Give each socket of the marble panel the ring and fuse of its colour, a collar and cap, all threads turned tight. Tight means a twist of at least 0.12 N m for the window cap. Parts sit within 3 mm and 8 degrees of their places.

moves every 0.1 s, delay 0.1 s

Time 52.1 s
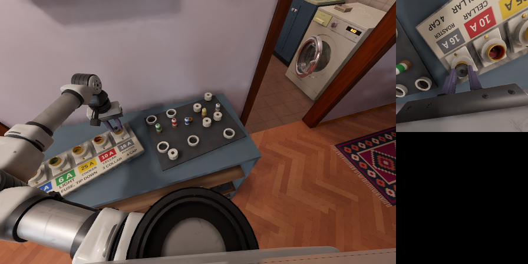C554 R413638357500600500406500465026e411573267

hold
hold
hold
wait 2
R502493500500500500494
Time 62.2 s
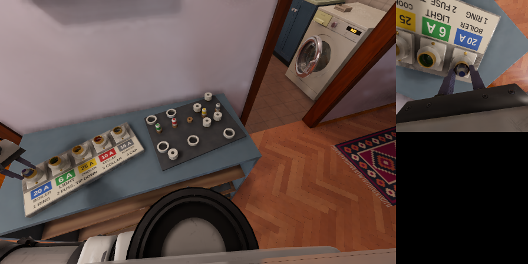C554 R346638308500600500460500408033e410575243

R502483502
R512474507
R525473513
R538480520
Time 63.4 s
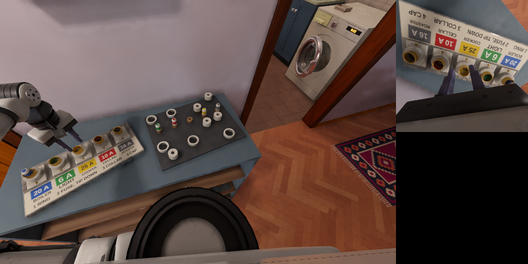C554 R390626330499600500460500408033e410566241

R551500527
R551500527
R551500527e500501527
R551500528e501502530
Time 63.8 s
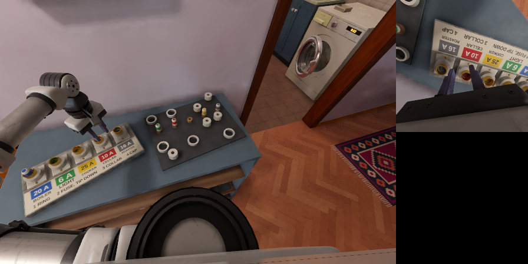C554 R411627342500600500460500408033e410564249

R551500527
R551500527
R550501527
R550504527
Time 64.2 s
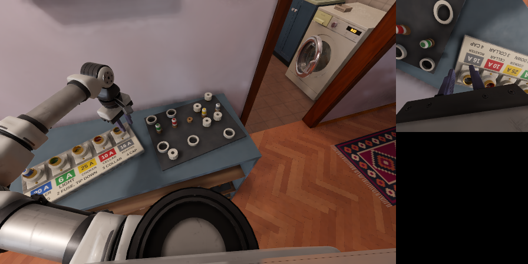C554 R432626353500600500460500408033e411564262

R548508526
R542512522500500500500
R533515518
R522515512
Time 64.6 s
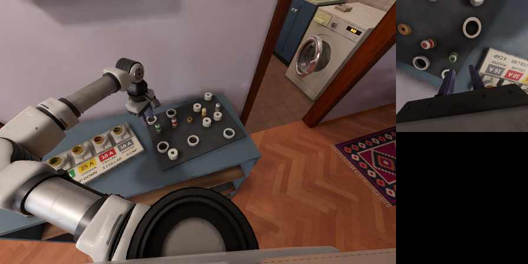C554 R451630362500600500460500408033e415565278

R513512507
R506507503
hold
hold
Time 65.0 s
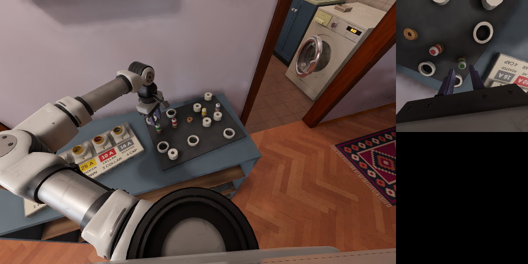C554 R456634365500600500460500408033e417568284

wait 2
R499506500
R499513500
R499517500
R500517500
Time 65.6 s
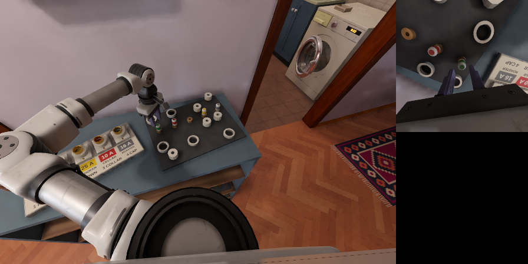C554 R456637365500600500460500408033e416569284

R500516500
R500513500
R500508500
hold
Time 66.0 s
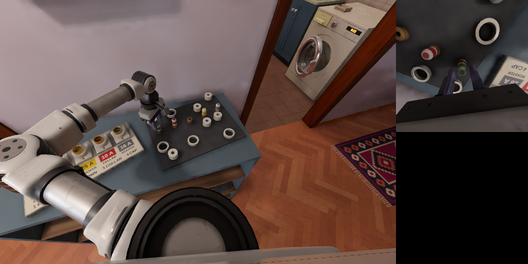C554 R456643365500600500460500408033e416572284

hold
hold
R500500500500500500479
hold
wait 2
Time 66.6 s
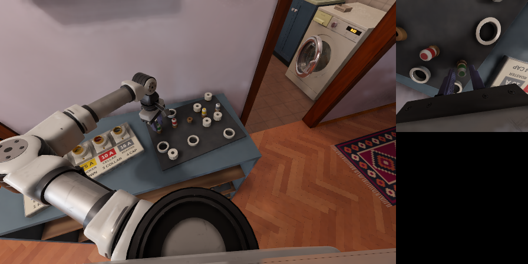C554 R456644365500600500460500408033e416572284

hold
hold
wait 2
R500491500
R500481500
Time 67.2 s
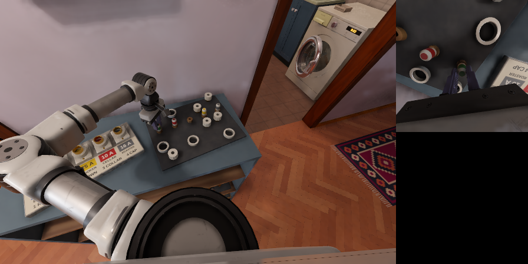C554 R456644365500600500460500408020e416572284

R500466500
R497456499
R485455493
R470462486
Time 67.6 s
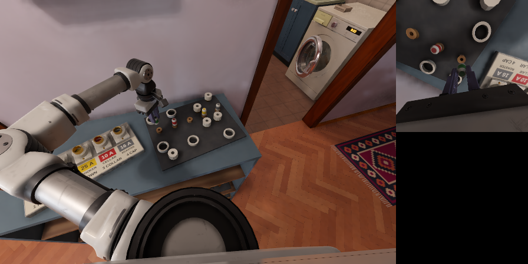C554 R455629365500600500460500408020e417566283

R458475479
R452488476
R448496474
R448499475
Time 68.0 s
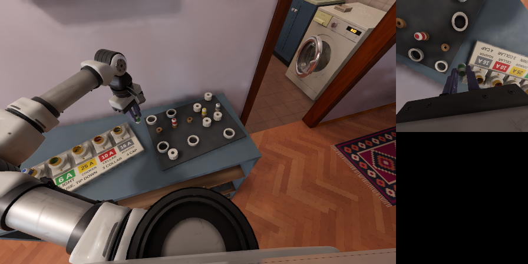C554 R437620356500600500460500408020e413561270

R448500475
R448501474
R447501474
R448500474
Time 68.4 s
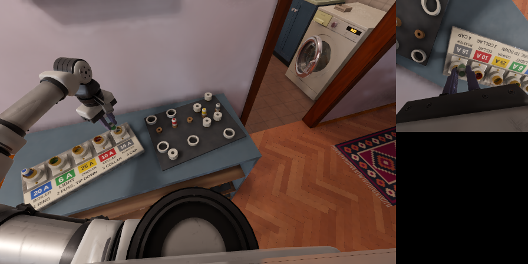C554 R415620346500600500460500408020e411562256

R448500474
R448500474
R448500474
R448500474500500500500
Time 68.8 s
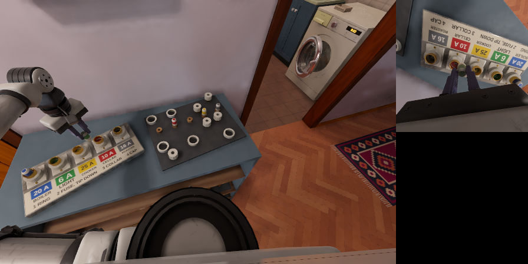C554 R394620335500600500460500408020e410563247

R449500475
R450501476
R456504479
R463506482
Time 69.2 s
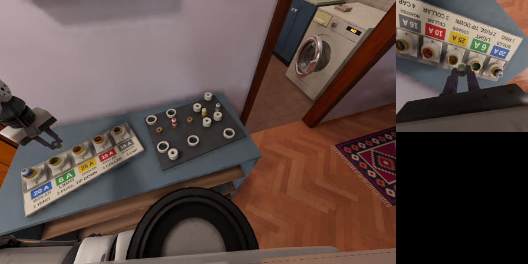C554 R375621326500600500460500408020e410565243

R474508487
R484507492
R493505497
hold
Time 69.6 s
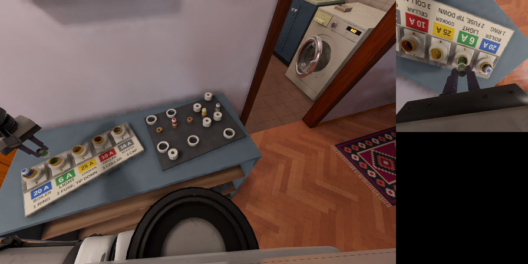C554 R363624320500600500460500408020e410567243

hold
hold
R500507500
R500515499
R500522499
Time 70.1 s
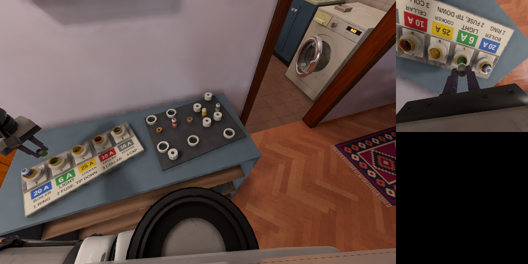C554 R363625320500600500460500408020e410567243

R500523500
R501520500
R501515500
R500512500
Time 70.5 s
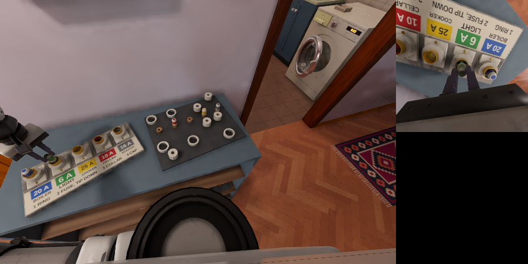C554 R363634320500600500460500408020e410572242

R500510500
R500506500
hold
hold
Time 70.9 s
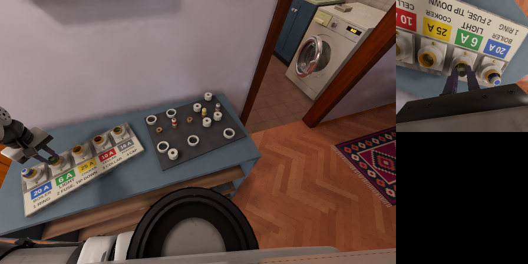C554 R363638320500600500460500408020e410574242

hold
hold
R500500500500500500513
hold
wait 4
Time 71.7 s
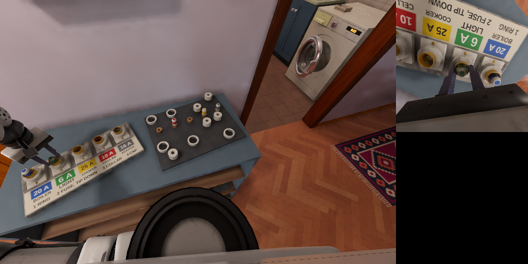C554 R363638320500600500460500408033e410574242

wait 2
R500492500
R502483501
R513475507
R526474513
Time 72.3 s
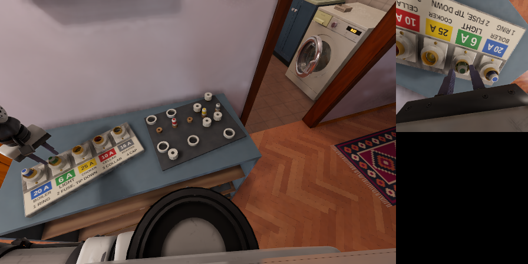C554 R363635320500600500460500408033e410572242

R540480519
R548490523e500497502
R553498526
R553500526
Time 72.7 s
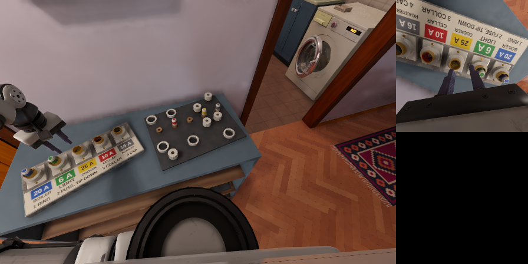C554 R378627327499600500460500408033e410568242

R553500526
R553500525
R553500526
R553500526
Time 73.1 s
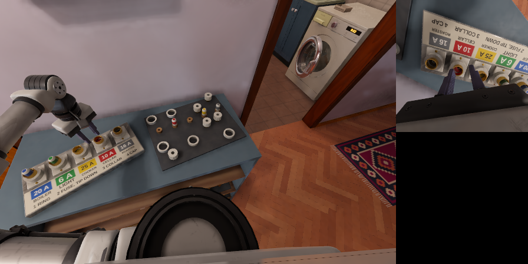C554 R403627339500600500460500408033e410567247

R553500526
R553500525
R552500525
R552500526
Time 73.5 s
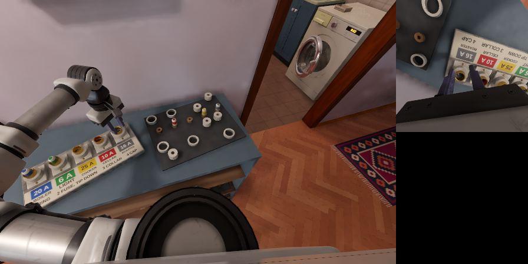C554 R425627349500600500460500408033e410566258

R553500526
R553500526500500500500
R553500525
R552500526
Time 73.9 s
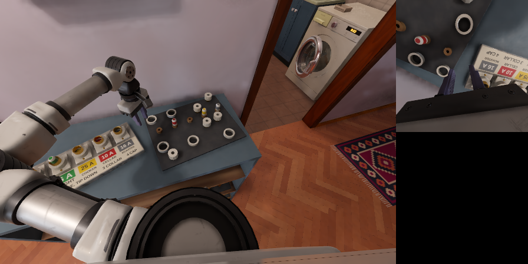C554 R444626359500600500460500408033e413565273

R552500526
R553500526
R553500525
R553500526
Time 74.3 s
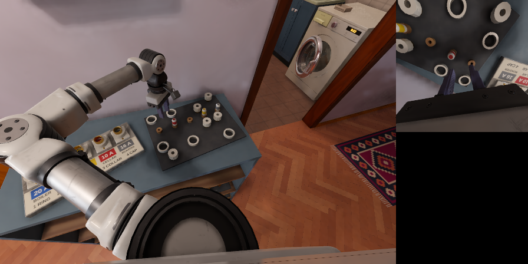C554 R469627370500600500460500408033e420564291

R553500526
R552501526
R552503525
R550507524
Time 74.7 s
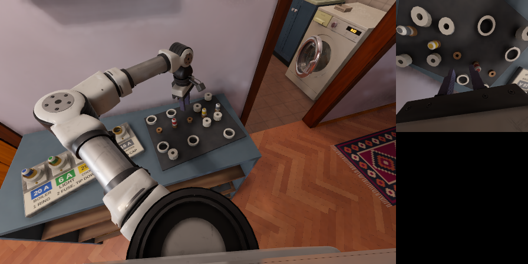C554 R488627379500600500460500408033e432564308

R544512521
R535515517
R523515512
R513512507
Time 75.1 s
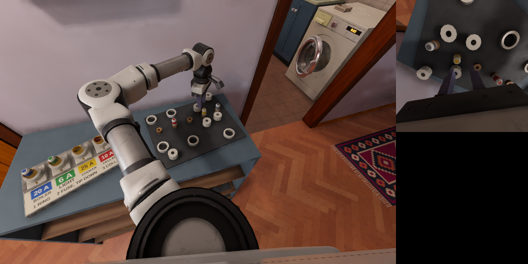C554 R506631388500600500460500408033e445567321

R506506503
hold
hold
R500500500
R500502500
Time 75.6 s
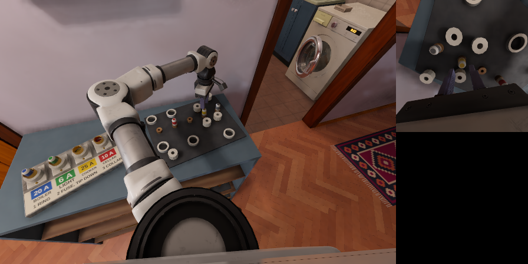C554 R510634390500600500460500408033e448569323

R500507500
R500513499
R500517499
R500518499
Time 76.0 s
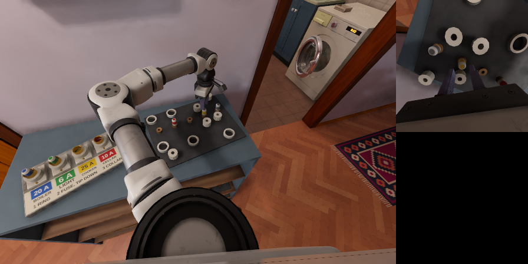C554 R510636390501600500460500408033e448570323

R500516500
R500513500
R500508500
hold
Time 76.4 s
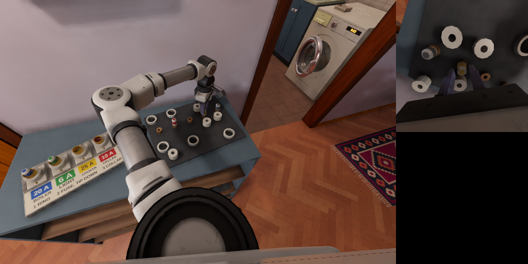C554 R510643390501600500460500408033e448573323

hold
hold
R500500500500500500479
hold
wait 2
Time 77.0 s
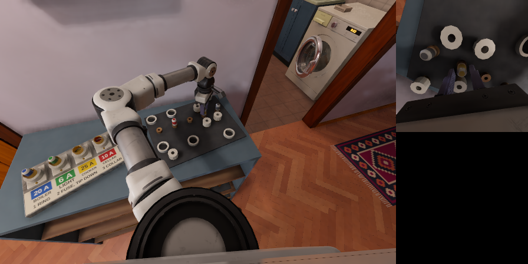C554 R510644390500600500460500408033e448574324

hold
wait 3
R500491500
R500480500
R500465500
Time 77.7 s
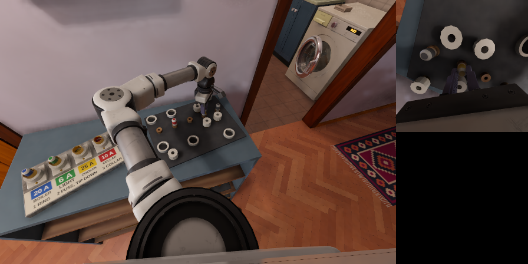C554 R510643390501600500460500408020e448573323

R497455499
R483454493
R468462486e476484479
R455477480
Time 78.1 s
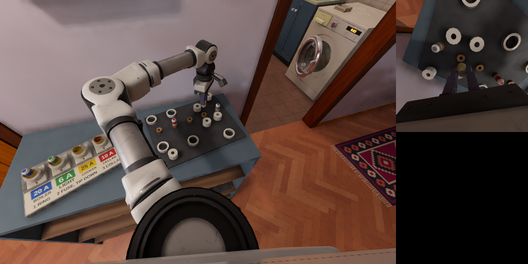C554 R507627389500600500460500408020e446565321

R449489477
R446497476
R446499476
R446500476
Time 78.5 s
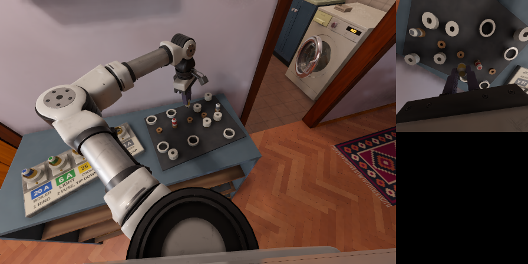C554 R487621380500600501460501408020e432562307

R446501476
R446501476
R446500476
R446500476
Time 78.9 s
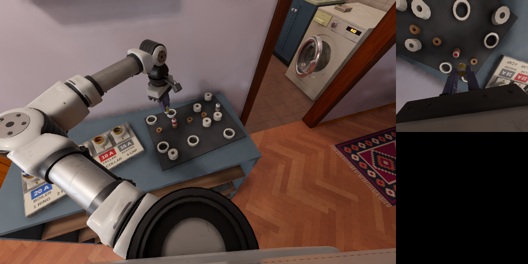C554 R465621370500600501460501408020e421563290

R446500475
R446500475
R446500476
R446500476
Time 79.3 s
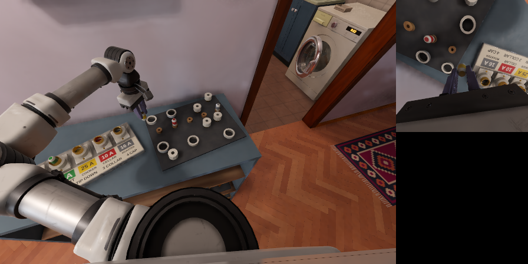C554 R442621360500600500460501408020e414563274

R446500476499500500500
R446500476
R446500476
R446500476
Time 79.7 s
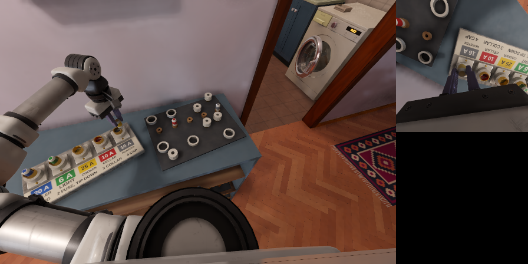C554 R420621350500600500460500408020e411564260

R446500476
R447501476
R448502477
R454504479
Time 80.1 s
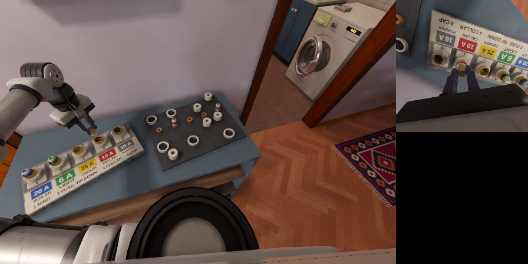C554 R398621341500600500460500408020e410565251

R461506483
R473507488
R483507493
R492505497
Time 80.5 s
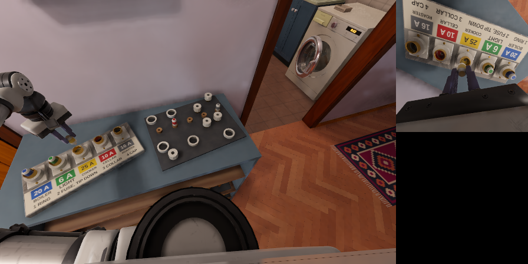C554 R382623334500600500460500408020e410567248

hold
R500500500
hold
R500501500
R500507499
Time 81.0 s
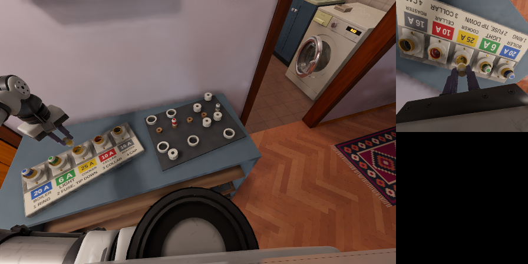C554 R379624333500600499460499408020e410567247

R501515499501500500500
R501521499
R500523500
R500520500
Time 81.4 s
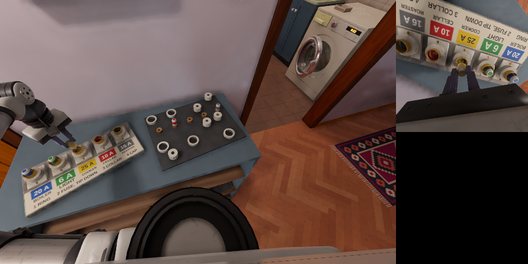C554 R379628332500600500460500408020e410570246

R500516500
R500512500
R500509500
R501506500
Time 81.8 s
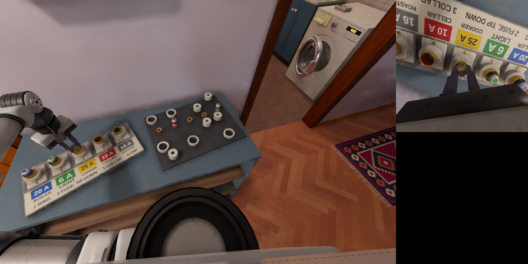C554 R379637332500600500460500408020e409574246

hold
R500501500
hold
R500501500500500500513
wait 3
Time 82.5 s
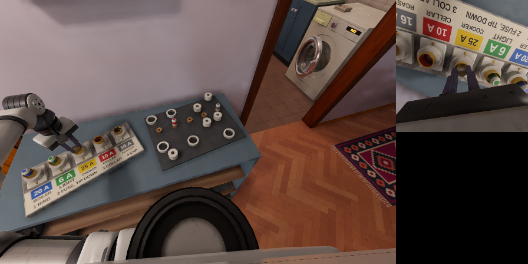C554 R379638332500600500460500408020e409574246

hold
hold
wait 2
R500491500
R502482501
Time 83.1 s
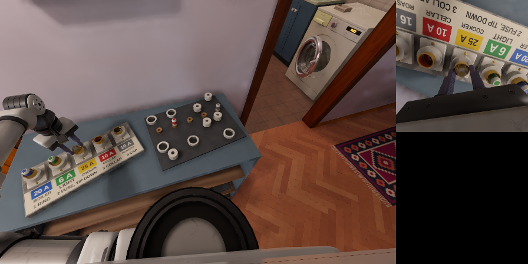C554 R379638332500600500460500408033e409574246

R513474507
R527473513e501488504
R541481519e500494509
R550491522e500496513
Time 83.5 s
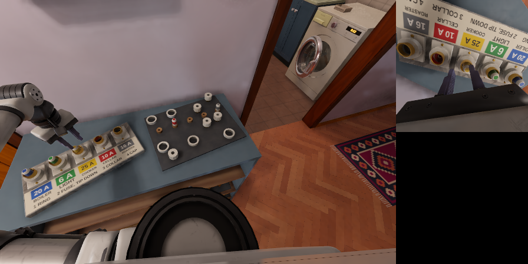C554 R385629335500600501460500408033e410570247

R554497524e500497517
R555500524
R554500524
R554500524
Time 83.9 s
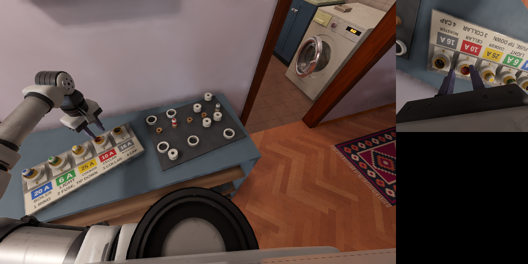C554 R406627344499600500460500408033e410569253

R554500524
R554500524
R554500524
R554500524
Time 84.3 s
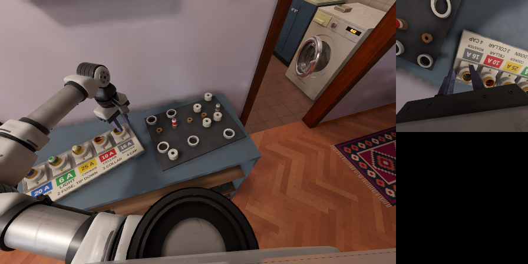C554 R429627354500600500460500408033e411568265

R554500524
R554501524
R553503524500500500500
R552507523
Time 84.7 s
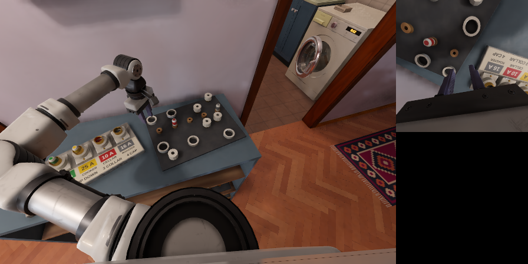C554 R451627363500600500460500408033e415567280

R545512520
R536516516
R523515511
R514512506
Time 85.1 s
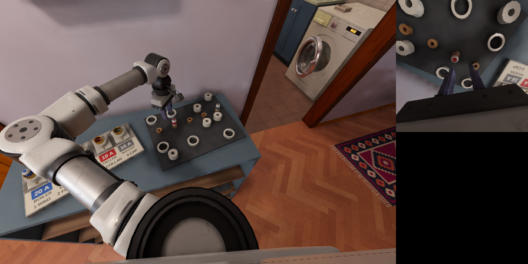C554 R468631371500600500460500408033e422569295

R506507503
hold
hold
hold
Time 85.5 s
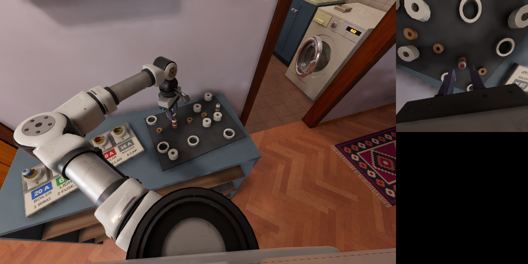C554 R474635373500600500460500408033e424571298

hold
R500507500
R500514500
R500518500
R500517499
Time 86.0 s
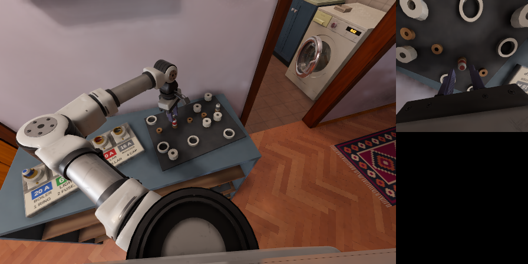C554 R474639373500600500460500408033e424572298

R500515500
R500513500
R500508500
hold
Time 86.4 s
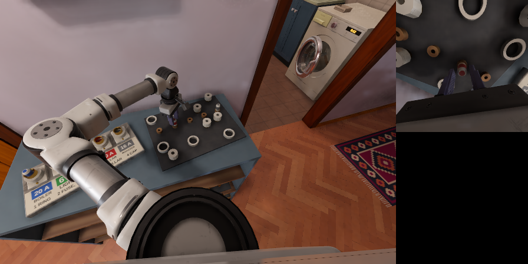C554 R474645373500600500460500408033e424575298

hold
hold
hold
R500500500500500500479
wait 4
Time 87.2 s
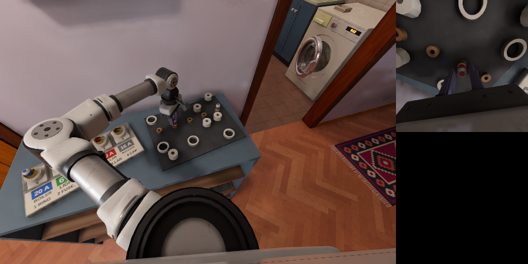C554 R474645373500600500460500408023e424575298

hold
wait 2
R500491500
R500481500
R498465500
